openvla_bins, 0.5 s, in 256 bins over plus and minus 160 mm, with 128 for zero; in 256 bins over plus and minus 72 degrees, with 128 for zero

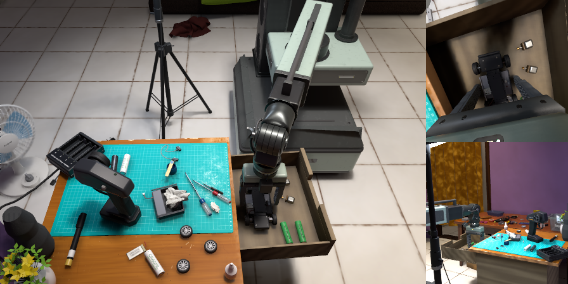R 134 168 983, -1 68 73, 100 -1 2, 88. Camera 1176, 0 -68 -74

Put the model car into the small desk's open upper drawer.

128 100 98 128 128 128 203
